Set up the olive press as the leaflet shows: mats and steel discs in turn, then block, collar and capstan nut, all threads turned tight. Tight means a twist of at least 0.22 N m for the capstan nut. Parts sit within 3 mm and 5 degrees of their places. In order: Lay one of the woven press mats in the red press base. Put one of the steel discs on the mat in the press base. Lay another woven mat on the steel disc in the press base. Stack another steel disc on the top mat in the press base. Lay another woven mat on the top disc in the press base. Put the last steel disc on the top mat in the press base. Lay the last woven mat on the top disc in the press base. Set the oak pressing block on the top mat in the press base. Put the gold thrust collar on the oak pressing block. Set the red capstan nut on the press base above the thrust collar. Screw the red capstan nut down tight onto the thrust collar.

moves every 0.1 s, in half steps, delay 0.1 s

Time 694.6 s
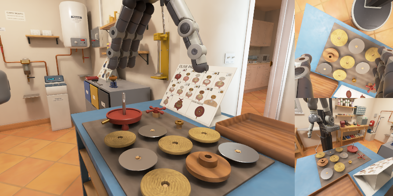C514 R506503340500600500418500558152t500408676i530590678m500590678r470590678e418391326

hold
hold
hold
hold
Ri500506497r500506497
Ri500517492r500517492
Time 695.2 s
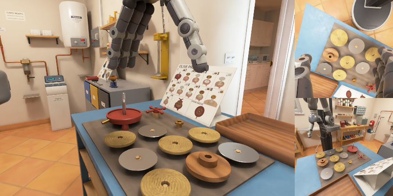C514 R505503340500600500418500558152t500408676i530590678m500590678r470590678e418391326

Ri500522488r500522488
Ri500522487r500522487
Ri500518488r500518488
Ri500514489r500514489
hold
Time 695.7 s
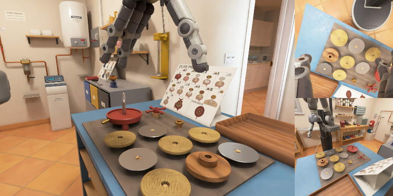C514 R505503340500600500418500558152t500407676i530617663m500590678r470617663e418391326

hold
R500506500t500504500m500496500
R502514499t500512500m500488500
R503526497
R503536497t500510499m500490499
R505544496t500508499m500490499
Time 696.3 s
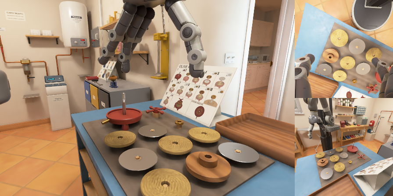C514 R506506339500600500418500558139t500417677i530622660m500580679r470622659e419392325

R505552496t500507500m500489500
R505554496500502500500t500507500m500488500
R504554494500504500500t500507500m500487500
R506554493500506500500t500507500m500495500
R507554495500506500500t500508500m500495500
